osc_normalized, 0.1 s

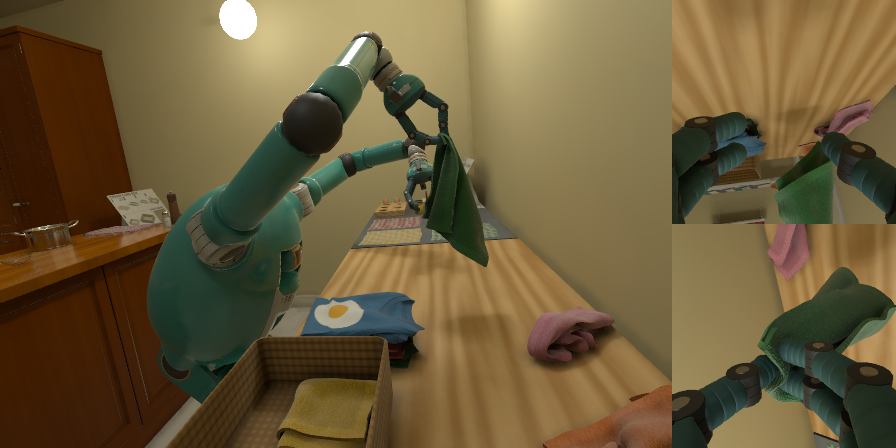R 549 -77 1168, 57 0 -82, -81 17 -56, 0, tips 0 -12 145, 12 4 147, -12 3 147. L 518 223 984, 11 -67 -73, 99 -1 16, 50, tips 0 34 145, 12 -33 147, -12 -33 147. Base. Camera 512 -887 1156, -24 95 -18, 97 22 -12

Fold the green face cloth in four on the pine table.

[-0.013, 0.093, -0.002, -0.048, -0.009, 0.057, 1.00, 0.000, 0.000, 0.000, 0.000, 0.000, 0.000, 0.000, 0.000, 0.000, -0.002, -0.005, 0.010, -0.020, 0.000, 0.005, 0.21, 0.000, 0.000, 0.000, 0.000, 0.000, 0.000, 0.000, 0.000, 0.000, 0.000, 0.000, 0.000]
